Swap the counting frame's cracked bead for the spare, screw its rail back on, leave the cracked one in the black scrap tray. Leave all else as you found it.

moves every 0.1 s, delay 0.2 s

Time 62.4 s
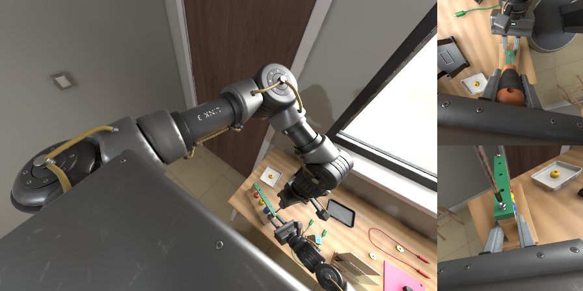C552 R565701297463547580591500542024e603632190 L565653295500600500402500483032e526549328

L499504500
L500505500
L499504500500487500500
L499503500500465501500
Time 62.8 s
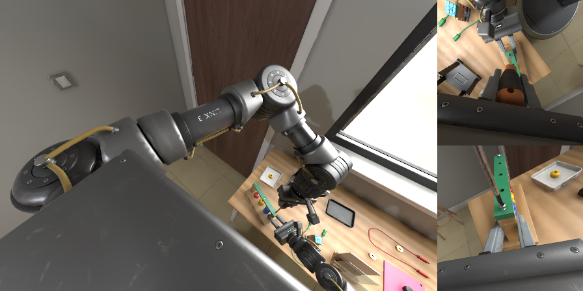C552 R565701297463547580591500542024e603632191 L565655295500600499401500513032e526550328

L499502500500447501500
L499502501500438501500
L499502500500437501500
L499502501500436500500
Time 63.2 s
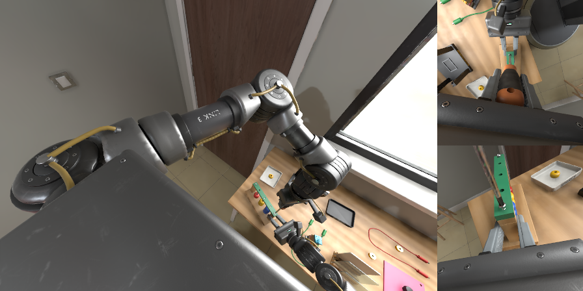C552 R565701297463547580591500542024e603632191 L565655295501600500403500475032e526554329

L499502501500437500500e498514502
L499502501500437500500
L499502500500436501500e499510500
L499503500500437501500e500507499
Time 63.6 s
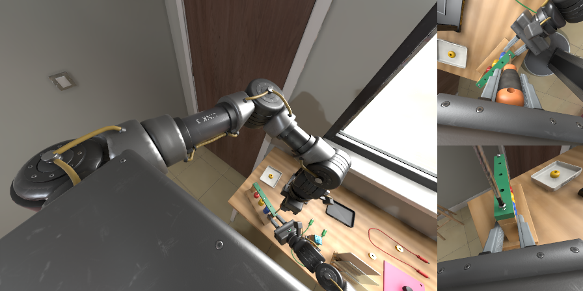C552 R565701297463547580591500542024e603632191 L565655295501600500453500412032e524560331

L499503501500438501500e500504499
L499502500500437501500e500502499
L499502500500437501500e500502499
L500502500500436501500e503501497
